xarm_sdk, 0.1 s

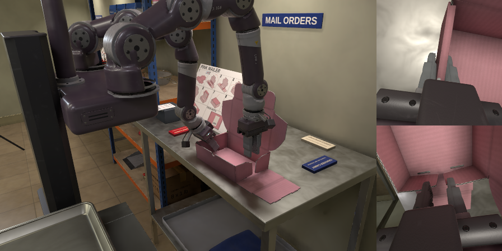R 448 -221 96, 0 0 -100, 100 1 0, 27. L 452 1 28, 58 1 -82, 1 -100 0, 14. Base. Camera -204 -871 560, 49 79 -37, 84 -54 -4
right.set_servo_cartesian([447.9, -220.7, 95.6, -179.8, 0.1, 90.5])
right.set_gripper_position(242)
left.set_servo_cartesian([452.3, 1.4, 27.7, -179.7, -35.2, 0.5])
left.set_gripper_position(127)
base.move(0.0, 0.0, 0.0)

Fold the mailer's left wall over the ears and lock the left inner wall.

right.set_servo_cartesian([448.1, -220.6, 95.3, -179.8, 0.1, 90.5])
left.set_servo_cartesian([452.4, 0.9, 16.6, -179.9, -35.2, 0.6])
left.set_gripper_position(106)
base.move(0.0, -0.1, 0.0)
